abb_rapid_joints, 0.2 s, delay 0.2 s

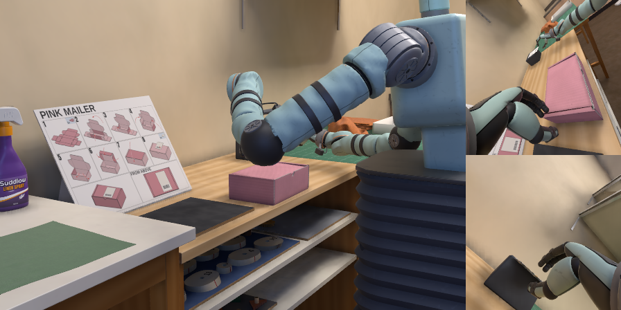R joints 29 18 32 57 -68 32 59, 646 -460 838, 87 0 -50, 50 -7 86, 31, tips 13 17 105, 18 61 105, 4 61 105. L joints 44 43 -34 113 83 -87 28, 473 105 896, 0 0 -100, -59 81 0, 28, tips 13 -19 105, 18 -59 105, 3 -60 105. Torso joints 240. Base. Camera -341 1462 1196, 52 -83 -19, -85 -53 0
T_ROB_R: MoveAbsJ [29.0,17.7,31.7,57.4,-67.6,32.3,59.3], vmax, fine, tool0;
T_ROB_R: g_MoveTo 31.1;
T_ROB_R: Set_thumb [13.0,17.2,104.8];
T_ROB_R: Set_index [17.6,61.2,105.2];
T_ROB_R: Set_middle [3.6,60.7,105.1];
T_ROB_L: MoveAbsJ [43.5,43.2,-33.7,112.9,83.3,-86.7,28.0], vmax, fine, tool0;
T_ROB_L: g_MoveTo 28.0;
T_ROB_L: Set_thumb [12.6,-18.9,104.7];
T_ROB_L: Set_index [17.6,-59.3,105.2];
T_ROB_L: Set_middle [3.1,-59.7,104.9];
Set_torso [239.8];
Set_base [0.0,0.0,0.0];

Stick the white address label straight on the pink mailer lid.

T_ROB_R: MoveAbsJ [30.3,17.9,32.1,55.4,-67.3,32.8,57.8], vmax, fine, tool0;
T_ROB_R: g_MoveTo 27.3;
T_ROB_R: Set_thumb [13.0,21.3,104.7];
T_ROB_R: Set_index [17.6,58.2,105.2];
T_ROB_R: Set_middle [3.6,57.7,105.1];
T_ROB_L: MoveAbsJ [43.5,43.1,-33.7,112.7,83.2,-86.6,27.9], vmax, fine, tool0;
T_ROB_L: Set_thumb [13.1,-18.1,103.9];
T_ROB_L: Set_index [17.6,-59.5,105.2];
T_ROB_L: Set_middle [3.1,-59.9,104.9];
Set_base [0.0,-0.2,0.0];
